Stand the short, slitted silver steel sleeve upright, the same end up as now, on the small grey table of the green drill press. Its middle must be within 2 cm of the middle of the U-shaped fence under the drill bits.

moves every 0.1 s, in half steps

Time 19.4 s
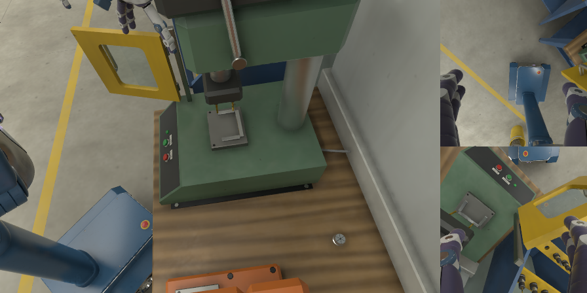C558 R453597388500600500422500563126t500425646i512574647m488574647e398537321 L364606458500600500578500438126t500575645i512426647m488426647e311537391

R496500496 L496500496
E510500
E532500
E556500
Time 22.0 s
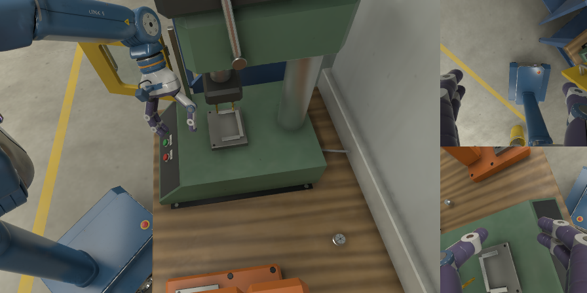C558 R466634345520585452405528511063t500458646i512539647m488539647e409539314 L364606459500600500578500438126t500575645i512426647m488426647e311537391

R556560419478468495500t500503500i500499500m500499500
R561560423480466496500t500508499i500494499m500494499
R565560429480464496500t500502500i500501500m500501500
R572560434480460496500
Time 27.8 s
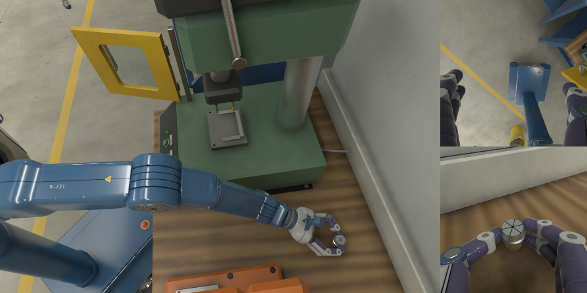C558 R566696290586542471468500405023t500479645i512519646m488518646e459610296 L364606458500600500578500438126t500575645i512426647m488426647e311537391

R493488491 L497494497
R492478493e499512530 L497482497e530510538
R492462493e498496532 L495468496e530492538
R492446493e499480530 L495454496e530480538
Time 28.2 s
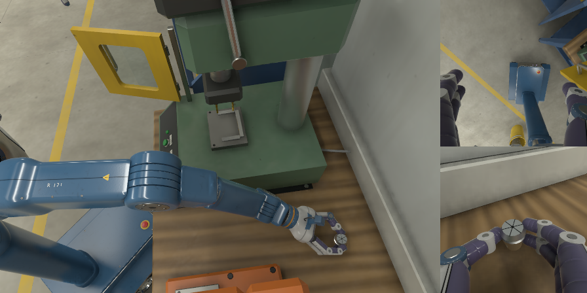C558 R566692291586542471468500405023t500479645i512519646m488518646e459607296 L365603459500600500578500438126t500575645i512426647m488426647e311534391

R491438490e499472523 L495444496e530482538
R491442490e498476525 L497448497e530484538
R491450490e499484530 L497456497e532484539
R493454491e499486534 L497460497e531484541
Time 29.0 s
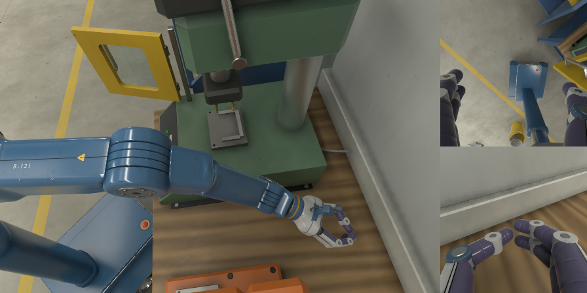C558 R566673290586542471468500405000t500491641i512508643m488508643e459587294 L364583459500600500578500438126t500575645i512426647m488426647e310516391

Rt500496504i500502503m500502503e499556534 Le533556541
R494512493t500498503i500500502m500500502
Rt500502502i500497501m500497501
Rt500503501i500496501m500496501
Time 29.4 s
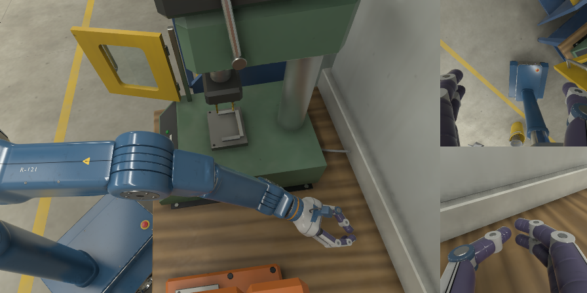C558 R566677290586542471468500405003t500489645i512509646m488509646e459591294 L365588459500600500578500438126t500575645i512426647m488426647e310520391

R489490489t500493500i500508500m500508500
R489490491502508494500t500480500i500521500m500521500
R486488492506516490500t500472500i500530500m500530500
R480482492513524484500t500465500i500535500m500535500
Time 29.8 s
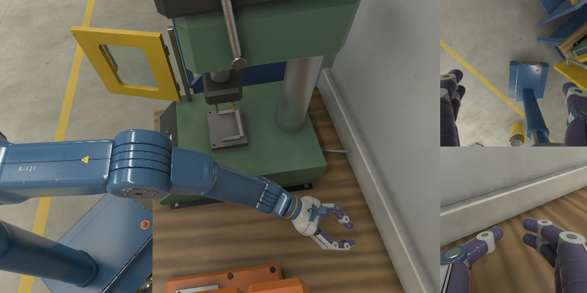C558 R565676290586540467463503407035t500473646i512525647m488525647e459591296 L364587458500600500578500438126t500575645i512426647m488426647e310520391

R470476490518532477500t500471499i500531499m500531499
R460468488524540469500t500481499
R453460489528548462500i500510499m500510499
R448460490530552458500m500504500
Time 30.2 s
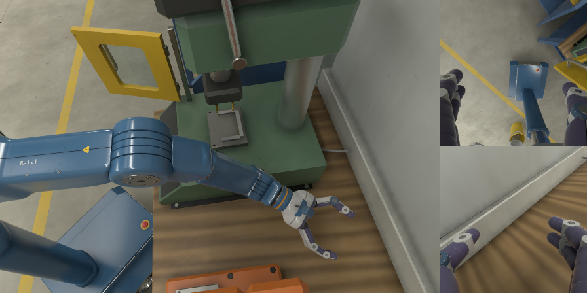C558 R558670290582529450443529423092t500445645i512554646m488554646e459589301 L364587458500600500578500438126t500575645i512426647m488426647e310520391

R446462489529550456500
R444464490528550453500
R442464489528550453500
R442468489526548452500
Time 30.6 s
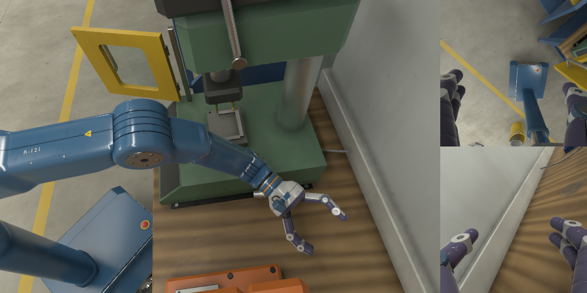C558 R547664289568517429437563455095t500444645i512555646m488556647e458589309 L364588458500600500578500438126t500575645i512426647m488426647e310520391

R442470489525548450500
R439474490525548450500
R439476490523548449500
R439478490521548448500
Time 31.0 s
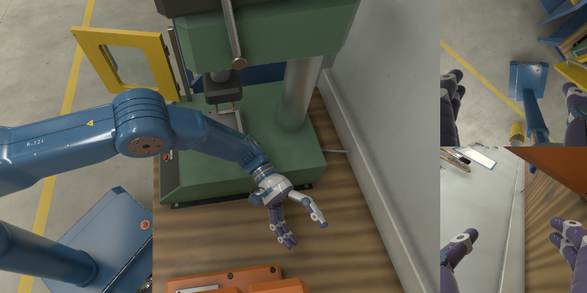C558 R535659288546511412456589488095t500444645i512555646m488556647e456590316 L364588458500600500578500438126t500575645i512426647m488426647e310520391

R440480489519548447500
R438484488518548445500
R440486489517548447500
R441488491517548447500
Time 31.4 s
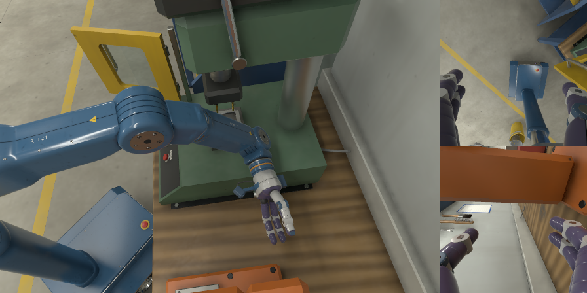C558 R523657287518512402493599510095t500444645i512555646m488556647e455593319 L364588458500600500578500438126t500575645i512426647m488426647e310520391

R443490492515548446500 L497498497
R445494493515550446500
R447498492514550450500
R449500492511550451500
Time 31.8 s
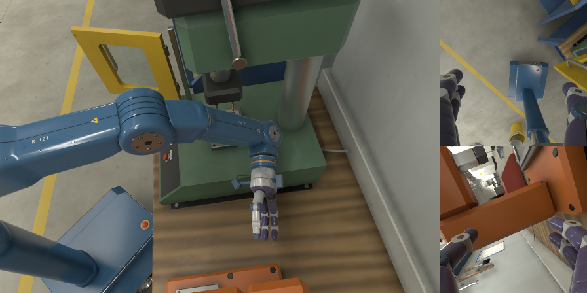C558 R512657288490522403537591517095t500444645i512555646m488556647e455594319 L364588458500600500578500438126t500575645i512426647m488426647e310520391

R449500492511550451500
R452502491511550453500
R455502493511552453500
R461504495510554454500
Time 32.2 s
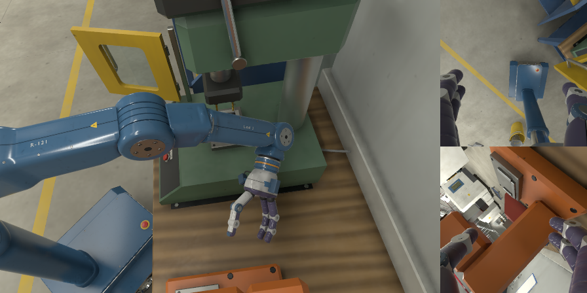C558 R505660289466538414571570503095t500444645i512555646m488556647e456593315 L364588458500600500578500438126t500575645i512426647m488426647e310520391

R465506497509556456500
R470508499507558455500
R477506499506558457500
R480508501506558457500
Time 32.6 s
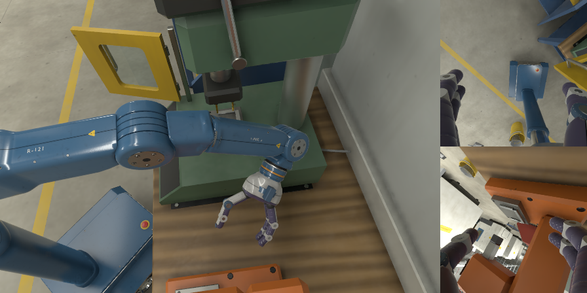C558 R501663291450557434585545474095t500444645i512555646m488556647e458591309 L364588458500600500578500438126t500575645i512426647m488426647e310520391

R483510504506560457500
R489512506505560461500
R495514507506562464500
R501516509506564464500
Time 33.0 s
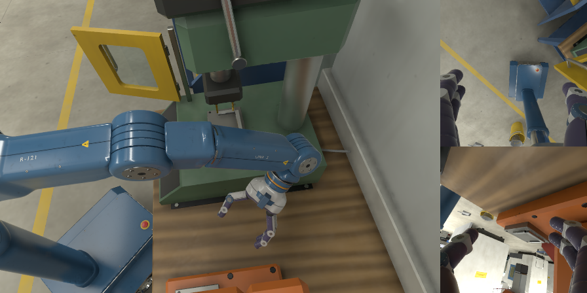C558 R501668295446574461576523439095t500444645i512555646m488556647e459589302 L364588458500600500578500438126t500575645i512426647m488426647e310520391

R506518511505564465500
R512518513505564467500
R514520514505566467500
R518522518504568469500
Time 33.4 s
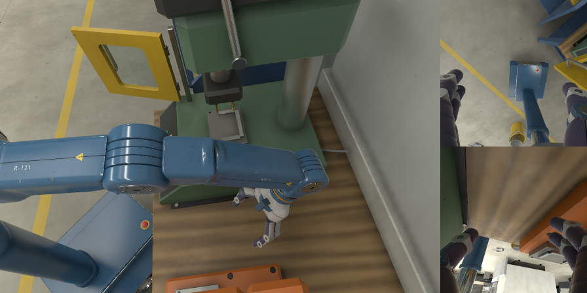C558 R506674300453588488543511410095t500444645i512555646m488556647e459587294 L364588458500600500578500438126t500575645i512426647m488426647e310520391

R523522518505566472500
R527524519505568472500
R527522519506566474500
R524518514504556480500
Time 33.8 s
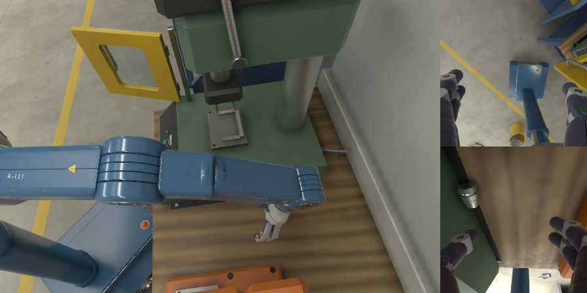C558 R514681306470595510498510401095t500444645i512555646m488556647e458586289 L364588458500600500578500438126t500575645i512426647m488426647e310520391

R517512511504544484500
R510506508503532488500
R503502503501522492500
R497498497500512494500
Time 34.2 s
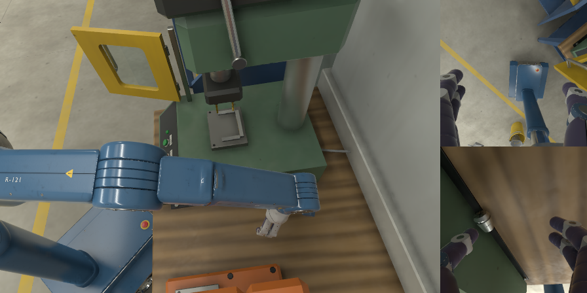C558 R519684309481597518475513404095t500444645i512555646m488556647e458585287 L364588458500600500578500438126t500575645i512426647m488426647e310520391

R491494494
hold
hold
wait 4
R488492493
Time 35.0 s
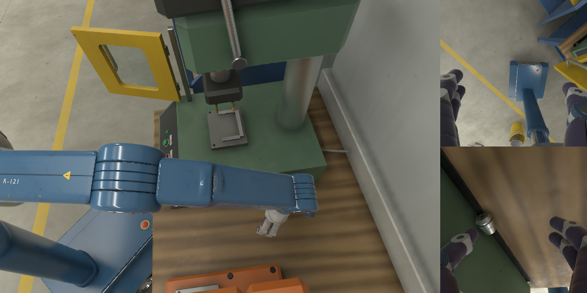C558 R520684310483597519473514405095t500444645i512555646m488556647e458585286 L364588458500600500578500438126t500575645i512426647m488426647e310520391

hold
hold
hold
R493494486503494497500t500515500i500488500m500488500
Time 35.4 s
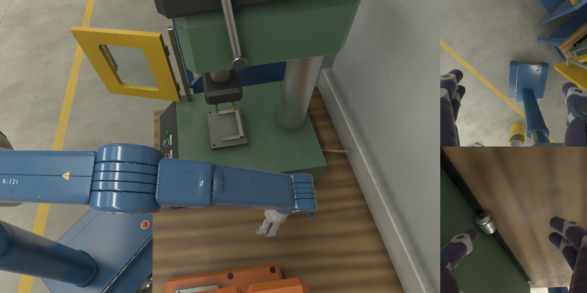C558 R519684310483597519474514404094t500444645i512555646m488555647e458584286 L364588458500600500578500438126t500575645i512426647m488426647e310520391

R494496483505484493500
R498498478509472489500i500488500m500488500
R500498478513462484500t500504500i500489500m500488500
R501498481516452476500i500495500m500495500
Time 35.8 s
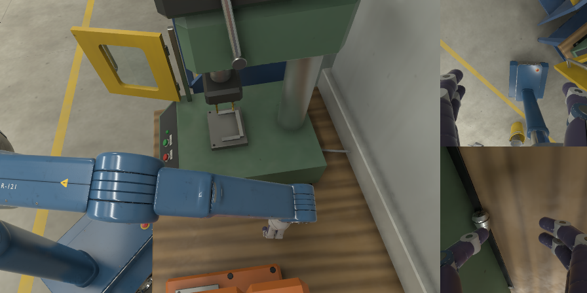C558 R521685307487596523499523403065t500458645i512540646m488540647e458585283 L364588458500600500578500438126t500575645i512426647m488426647e310520391

R502500486518444471500t500503500i500495500m500495500
R500500489519440469500t500504500m500497500
R498498495519440469500t500505500
R495498502519440469500i500497500m500497500
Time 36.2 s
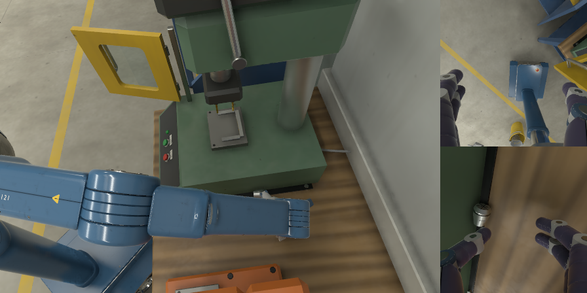C558 R523687307496594533546531417058t500462645i512537646m488537647e456585277 L364587458500600500578500438126t500575645i512426647m488426647e310520391

R491496505518440466500t500501500i500499500m500499500
R488494508518442466500
R485494509518444466500
R481494514517444464500
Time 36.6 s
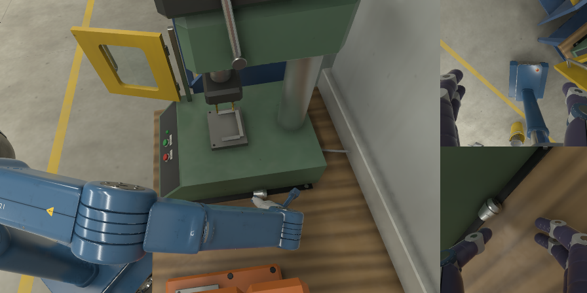C558 R523688311502589545582524449056t500462645i512536647m488536647e455586272 L364588458500600500578500438126t500575645i512426647m488426647e310520391

R477492519517448464500
R472492526518450462500
R470490527517456464500
R469490524516464470500
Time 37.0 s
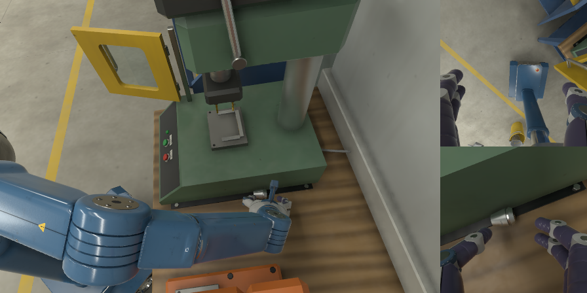C558 R519689319508581558598503483056t500462645i512536647m488536647e454587267 L364588458500600500578500438126t500575645i512426647m488426647e310520391

R470488520515472474500
R474488511510482480500
R479486504507490488500
R484486496502496494500
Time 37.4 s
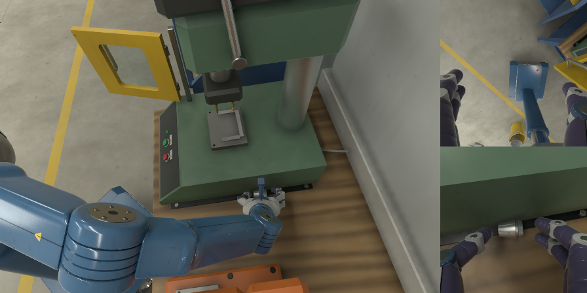C558 R517689323510576564599491495056t500462645i512536647m488536647e453588264 L364588458500600500578500438126t500575645i512426647m488426647e310520391

R486486492501498498500
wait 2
R489486489
hold
R489490491t500502500i500498500m500498500
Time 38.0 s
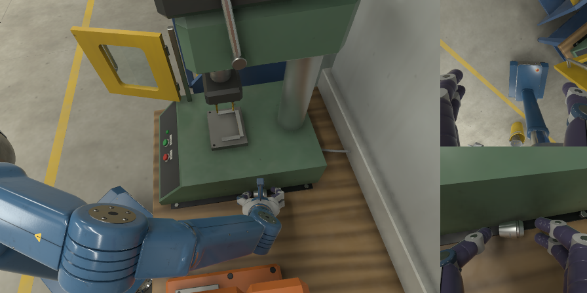C558 R517689323510576564599491495056t500462645i512536647m488536647e452588264 L364588458500600500578500438126t500575645i512426647m488426647e310520391

R490496494t500507499i500495499m500495499
R491506494t500503500i500498500m500498500
R494516498t500507499i500494499m500494499
R496520500498502499500t500499500i500501500m500501500
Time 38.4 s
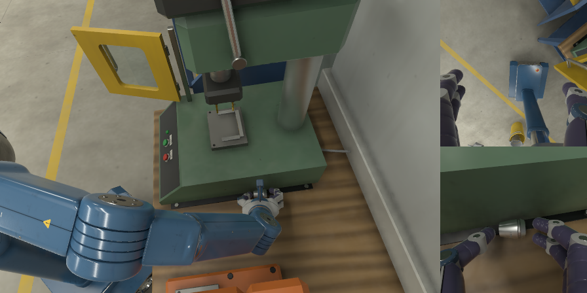C558 R517692324510576564599491495048t500467645i512532646m488532646e455588269 L364587458500600500578500438126t500575645i512426647m488426647e310520391

R496516500
R496510499
R495504496i500501501
R495500496
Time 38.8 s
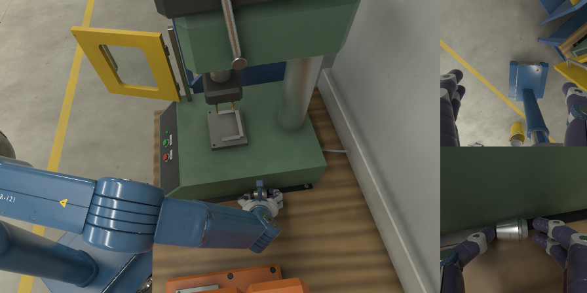C558 R517697325510576564599491495050t500466645i512533646m488533646e457590276 L364588458500600500578500438126t500575645i512426647m488426647e310520391

hold
hold
hold
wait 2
R497490490
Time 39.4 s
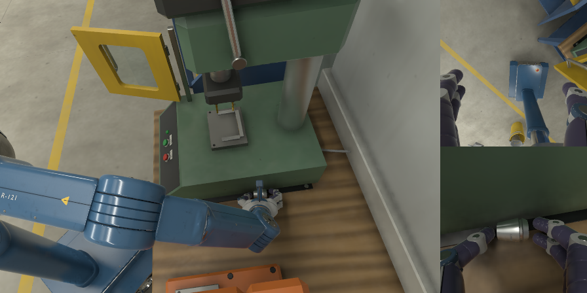C558 R517697325510576564599491495050t500466645i512533647m488533646e457590276 L364588458500600500578500438126t500575645i512426647m488426647e310520391

hold
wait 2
R496492494t500501500i500498499m500499500
R496494494t500505500i500495499m500496500
Rt500504500i500495500
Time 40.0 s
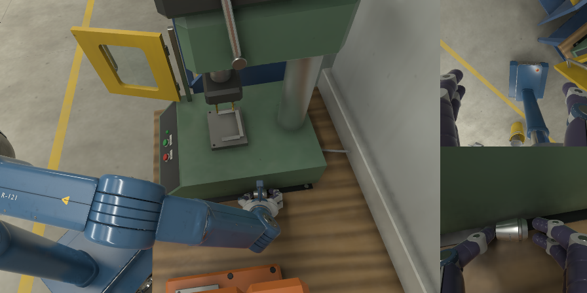C558 R517697325510576564599491495048t500467645i512532646m488533646e457590277 L364588458500600500578500438126t500575645i512426647m488426647e310520391

Rt500504500i500496500m500495500
Rt500504500i500496500m500495500
Rt500504500i500495500m500495500
Rt500501500m500496500
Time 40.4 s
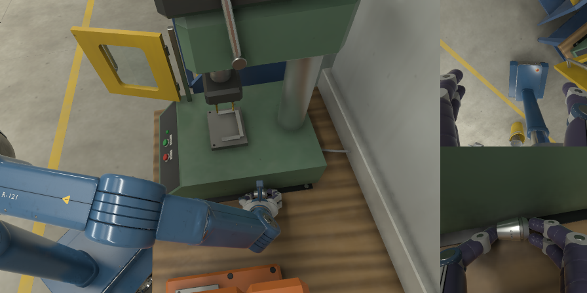C558 R517697325510576564599491495038t500472645i512526646m488527647e457590277 L364588458500600500578500438126t500575645i512426647m488426647e310520391

Rt500499500i500499500m500501500
Rt500504499i500498499m500498499
Rt500509498i500496499m500495499
Rt500512497i500493498m500492498
R495490491m500492498
R495486485496498499500i500492498m500491498
R496480477493492497500
R498476469486482497500
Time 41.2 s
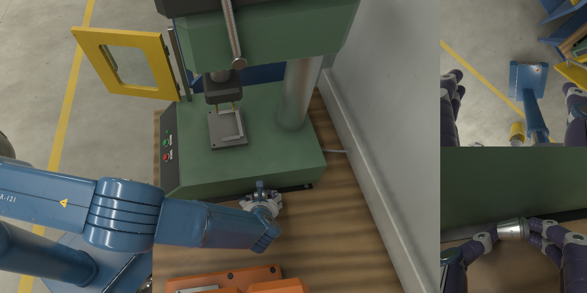C558 R517697324509578562599490498035t500473645i512525646m488526646e456589275 L364588458500600500578500438126t500575645i512426647m488426647e310520391

R496474462478474495500
R496474455471464492500
R497476449465458490500
R495480448463456491500
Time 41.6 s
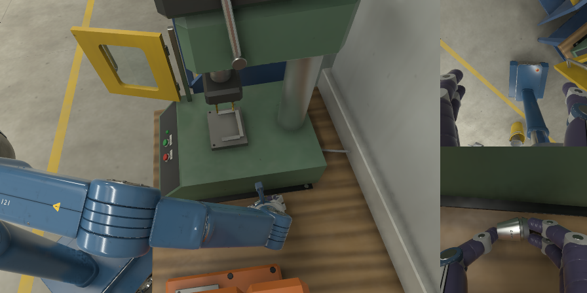C558 R517694316500588548596487524035t500473645i512525646m488526646e456587274 L364588458500600500578500438126t500575645i512426647m488426647e310520391

R495486448463456491500
R495494455469466492500
R491502464479476494500
R491506475488488497500
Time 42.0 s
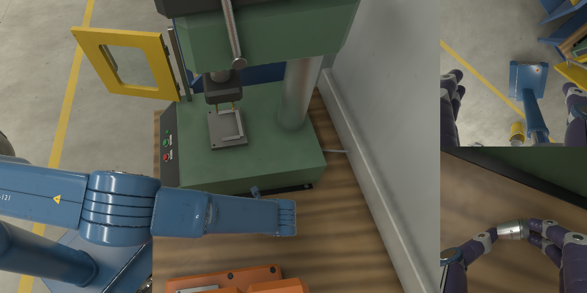C558 R518695307495596528586490550035t500473645i512525646m488526646e457586277 L364588458500600500578500438126t500575645i512426647m488426647e310520391

R493506484
R493500491498500499500
hold
hold
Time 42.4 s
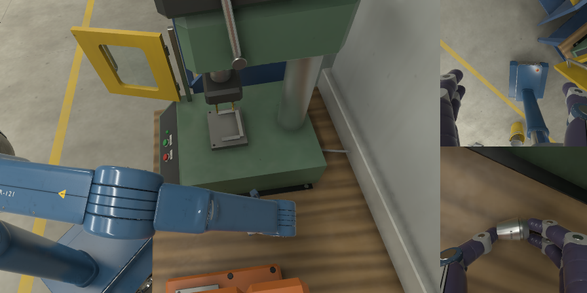C558 R518697306495596526585490552035t500473645i512525646m488526646e457587279 L364587458500600500578500438126t500575645i512426647m488426647e310520391

hold
Rt500508498i500494499m500494499
Rt500503500i500498500m500498500
Rt500499500i500501500m500501500
Rt500497500i500503500m500503500
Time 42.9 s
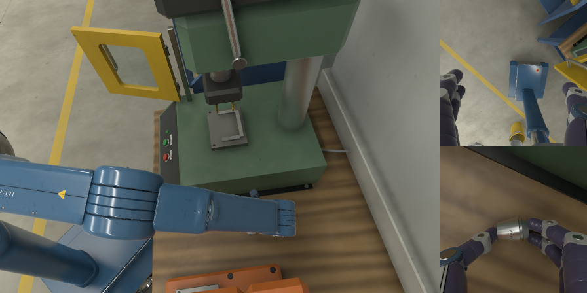C558 R518697306495596526585490552037t500472646i512526646m488527646e457587279 L364588458500600500578500438126t500575645i512426647m488426647e310520391

Rt500496500i500504500m500504500
hold
Ri500503500
hold
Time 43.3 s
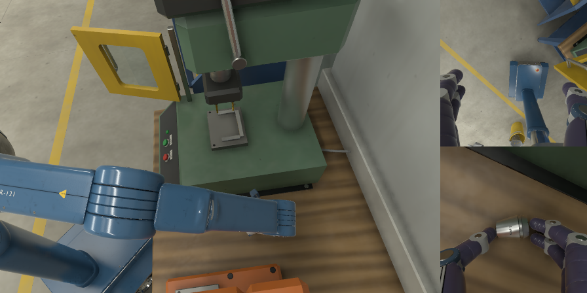C558 R518697306495596526585490552044t500468645i512529646m488530646e457587279 L364588458500600500578500438126t500575645i512426647m488426647e310520391

R492488493t500497500i500504500m500504500
R492480493i500504500
R492470493497504501500t500497500
R490460494492526503500
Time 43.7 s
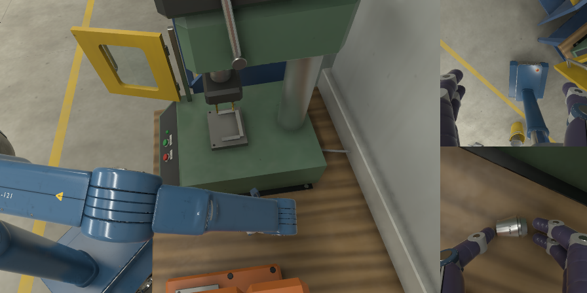C558 R518695306495597525585491552050t500466645i512533646m488533646e457586277 L364588458500600500578500438126t500575645i512426647m488426647e310520391

R490456494484552507500
R490460494479570509500
R491470494477580510500
R493478495475584509500
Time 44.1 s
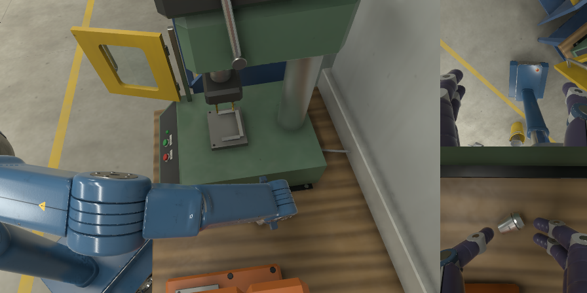C558 R518689307498599515600500509052t500465645i512534646m488534646e455581275 L364587458500600500578500438126t500575645i512426647m488426647e310520391

R493484495475586509500
R493488497475586509500
R493490497477584510500
R493494495477584510500
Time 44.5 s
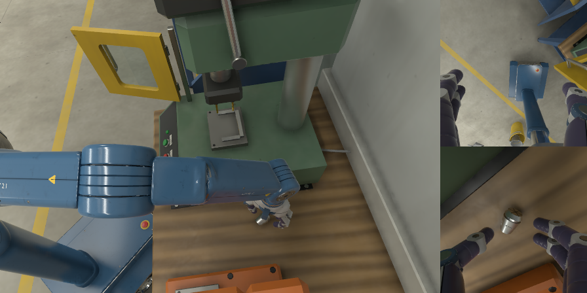C558 R518688307495600499586504450052t500465645i512534646m488534646e457579285 L364588458500600500578500438126t500575645i512426647m488426647e310520391

R495496496477582508500
R493500495483562506500
R491500494488538504500
R492498493493518501500
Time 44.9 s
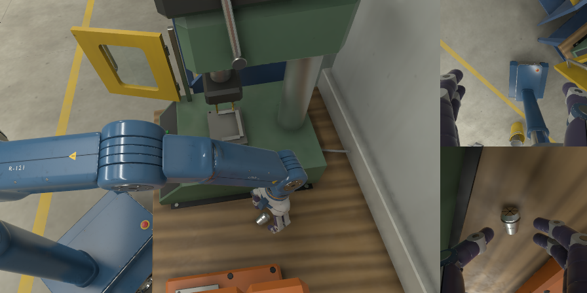C558 R519689308487599490555499417052t500465645i512534646m488534646e458584295 L364588458500600500578500438126t500575645i512426647m488426647e310520391

hold
hold
R493504491t500504500i500496500m500496500
R492516493i500498500m500498500
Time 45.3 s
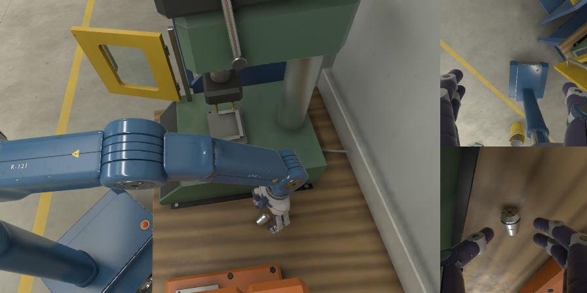C558 R519690308486599490554499416050t500466645i512533646m488533646e459586297 L364587458500600500578500438126t500575645i512426647m488426647e310520391

R492524493498498499500i500496500m500496500
R492526493500496500500t500504499
R490520492t500501500
R490510492t500504500i500498500m500498500
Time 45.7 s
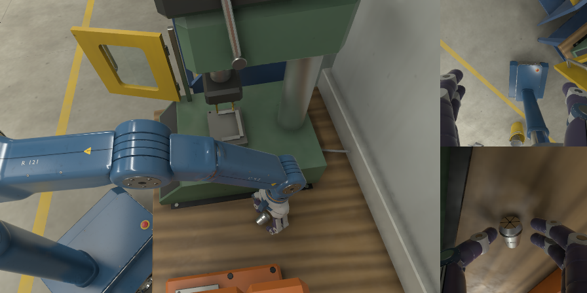C558 R519696308486598490556499417043t500470645i512530646m488530646e459591300 L364588458500600500578500438126t500575645i512426647m488426647e310520391

R490500492t500499500i500500501m500499500
Rt500499500
hold
R491492490
Rt500504500i500494499m500496500
